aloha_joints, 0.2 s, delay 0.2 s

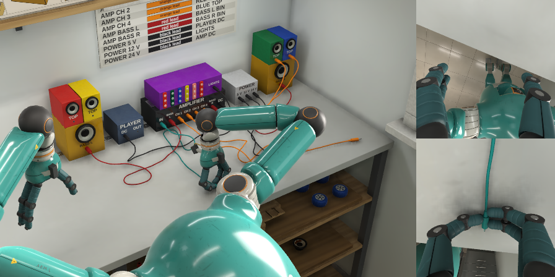R joints 116 127 -81 136 113 -91 128, 288 -394 1, -16 1 -99, -6 -100 0, 5, tips 0 -12 129, 12 10 130, -12 10 130. L joints 157 74 -73 105 -46 113 -14, 372 167 258, 0 0 -100, 0 -100 0, 126, tips 0 75 145, 12 -74 147, -12 -74 147. Torso joints 322. Base. Camera -604 873 1231, 49 -67 -56, -80 -60 2
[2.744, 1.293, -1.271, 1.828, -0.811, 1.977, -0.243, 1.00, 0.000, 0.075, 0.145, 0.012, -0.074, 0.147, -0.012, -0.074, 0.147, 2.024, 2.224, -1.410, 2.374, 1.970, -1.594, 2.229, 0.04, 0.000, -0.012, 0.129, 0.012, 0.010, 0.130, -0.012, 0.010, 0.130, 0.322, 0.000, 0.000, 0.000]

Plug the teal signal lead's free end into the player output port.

[2.744, 1.294, -1.271, 1.828, -0.811, 1.977, -0.243, 1.00, 0.000, 0.075, 0.145, 0.012, -0.074, 0.147, -0.012, -0.074, 0.147, 2.032, 2.225, -1.388, 2.367, 1.990, -1.619, 2.230, 0.00, 0.000, 0.001, 0.121, 0.012, 0.000, 0.125, -0.012, -0.002, 0.124, 0.322, 0.000, 0.000, 0.000]
